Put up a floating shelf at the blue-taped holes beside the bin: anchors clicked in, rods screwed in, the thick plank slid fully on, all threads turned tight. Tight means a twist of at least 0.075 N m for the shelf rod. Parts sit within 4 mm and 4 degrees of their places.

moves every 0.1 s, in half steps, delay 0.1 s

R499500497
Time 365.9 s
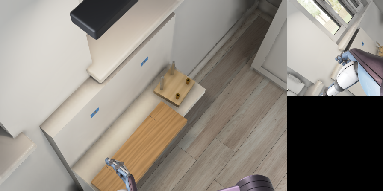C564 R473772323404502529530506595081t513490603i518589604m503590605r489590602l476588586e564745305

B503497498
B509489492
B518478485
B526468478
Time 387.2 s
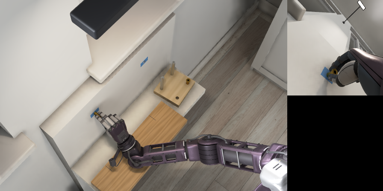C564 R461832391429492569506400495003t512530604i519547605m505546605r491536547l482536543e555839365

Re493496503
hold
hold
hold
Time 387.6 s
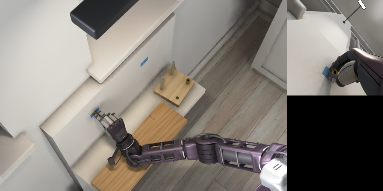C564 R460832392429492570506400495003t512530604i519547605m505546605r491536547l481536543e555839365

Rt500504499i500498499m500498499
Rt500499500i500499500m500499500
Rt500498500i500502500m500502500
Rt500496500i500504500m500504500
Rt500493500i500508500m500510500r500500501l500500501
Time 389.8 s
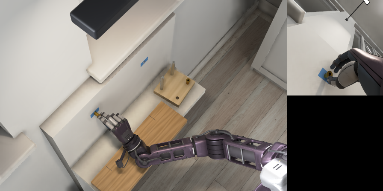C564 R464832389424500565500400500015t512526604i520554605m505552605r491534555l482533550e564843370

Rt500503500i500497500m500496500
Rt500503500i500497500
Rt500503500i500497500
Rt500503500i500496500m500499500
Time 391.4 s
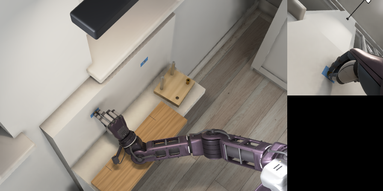C564 R460831393423500564500400500001t512532605i519546605m505545604r492534556l482533550e559840369

hold
Rt501500499i501501500m500502502
Rm501503502
Rt501502500m501504503
Rt501503499i500499500m500502501
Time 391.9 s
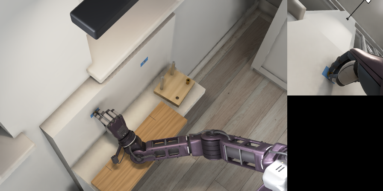C564 R460831393423500564500400500002t512531604i520546605m505545604r492534556l482533550e558839369

R494504505t501502499i500501500m500503501
R509504491t501497500i500506501m500507502
R535504479500500497500t500491501i500511501m500512502
R569502466496500495500t500489501i500511500m500512501
R592502485491500489500i500508500
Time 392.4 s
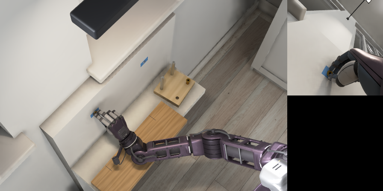C564 R463832391423501564499400501014t513526604i520553606m505553605r492534556l482533550e566844372

R600508523486500482500
R597512558480500476500t500498500m500501500
R594514571477500474500
R596514572477500474500e610488553
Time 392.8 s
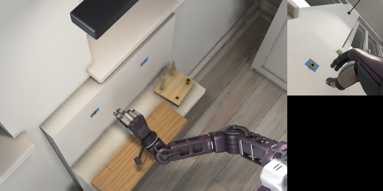C564 R482834396425519563486402512025t513521605i520558606m505559605r492534556l482533550e588849380

R596514569479500475500e606474555
R594514571477500474500e603460555
R593514570477500474500e602450554
R593514573478502472500e600436553
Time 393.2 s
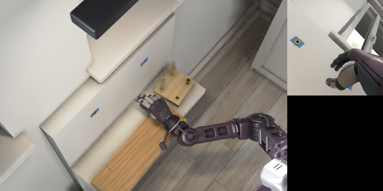C564 R501838410430541558469409526026t513520605i520559606m505559605r492534556l482533550e609842390

R593514573478502472500
R595514574476500472500
R593516573476500472500
R592516571476500472500
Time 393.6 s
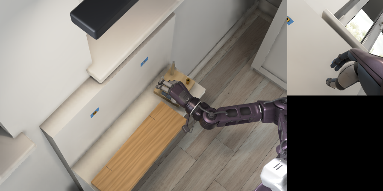C564 R520842424439561550453421539026t513520605i520559606m505559605r492534556l482533550e627827398

R593518573477502471500
R586524569475502470500
R572536567473500468500
R554552559473500468500
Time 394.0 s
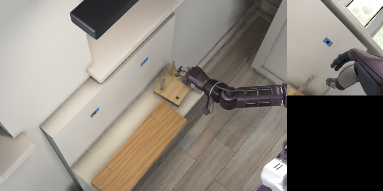C564 R538847438454579539439439551026t513520605i520559606m505559605r492534556l482533550e638811402

R535566550473500468500
R519574539473500468500
R503578530473500468500
R495572521477500474500
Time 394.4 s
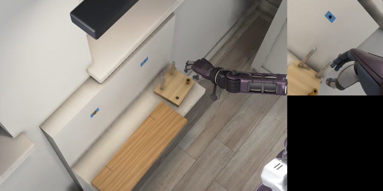C564 R545860447472593524429463560026t513520605i520559606m505559605r492534556l482533550e634809404

R491556513482500480500e454506516
R494534505489500487500
R497514500
hold
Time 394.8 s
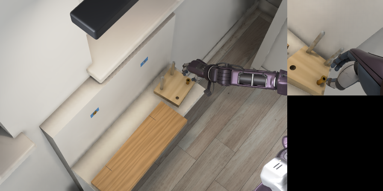C564 R544870450483598513425479563026t513520605i520559606m505559605r492534556l482533550e628809406

hold
hold
R498506499496502492500
R497512500492502487500
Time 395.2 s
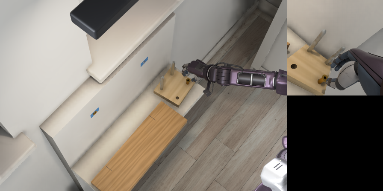C564 R544871450485598513425480563026t513520605i520559606m505559605r492534556l482533550e627810407

R496522499486500482500
R496530499484500481500
R497534498486500482500
R498532499488500486500
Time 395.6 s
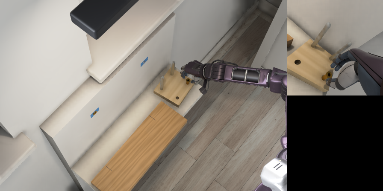C564 R544877450497600503424496565026t513520605i520559606m505559605r492534556l482533550e621810408

R498520499
hold
hold
hold
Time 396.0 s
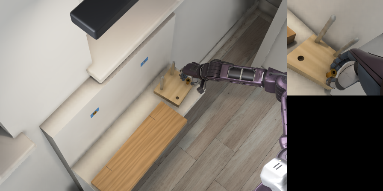C564 R544879450500600500424500564026t513520605i520559606m505559605r492534556l482533550e619811408

Rt500506500i500494500m500494500
Rm500489500
Ri500494500m500492500
Rt500505500i500494500m500495500
Rt500504500i500495500m500498500
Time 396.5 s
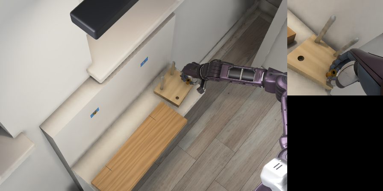C564 R544879450500600500424500565013t513526605i520552606m505550605r492534556l482533550e619811408

Ri500498500m500499500
Rt500505499i499497499m500497499r500500499
Rt501509497i499495498m500495498r500500498l500500498
Rt501511496i499494498m500493497r500500497
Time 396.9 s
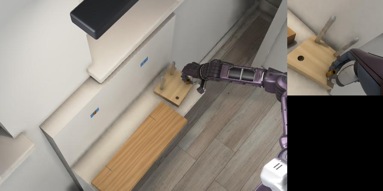C564 R544879450500600500424500565007t513529605i520549606m505549605r492534555l482533550e619811408

hold
Rt501510497i499494498m499494498r500500498l501500498
Rr500500498
Rr500500498l501500498
Rr500500498l500500498
